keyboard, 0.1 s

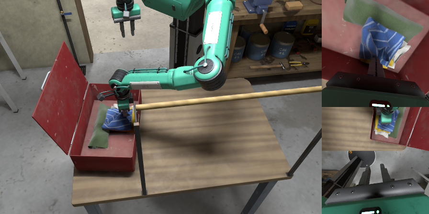R -145 727 1022, -1 100 0, -95 -1 -31, 30. L -167 1009 805, 0 100 -1, -17 1 99, 2. Base. Camera 1091, 0 77 64, 100 0 0

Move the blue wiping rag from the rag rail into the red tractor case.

L> d3 f6 w3
